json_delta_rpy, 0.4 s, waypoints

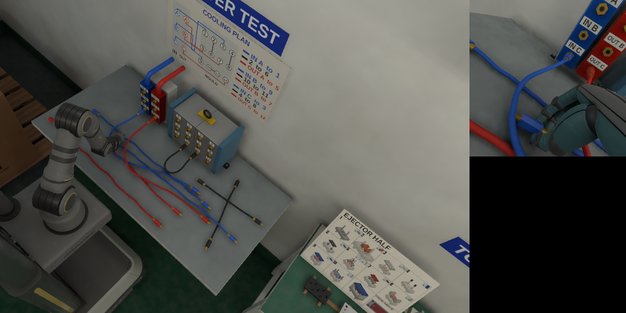R 432 175 16, 6 27 -96, 100 4 7, 10, tips 12 25 105, 19 48 106, 4 46 106. Base. Camera -60 -570 1392, 50 19 -84, 61 -77 19

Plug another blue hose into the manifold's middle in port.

{"arm": {"position": {"x": 7.6, "y": -8.7, "z": 43.2}, "rotation": {"roll": -0.1, "pitch": 2.3, "yaw": -11.2}, "grip": 0.00, "thumb": {"thumb_x": 2.0, "thumb_y": 18.0, "thumb_z": -5.0}, "index": {"index_x": -2.0, "index_y": -12.0, "index_z": -4.0}, "middle": {"middle_x": 0.0, "middle_y": -7.0, "middle_z": -3.0}}, "base": {"forward": 0.3, "left": 0.0, "turn_left": 0.0}}
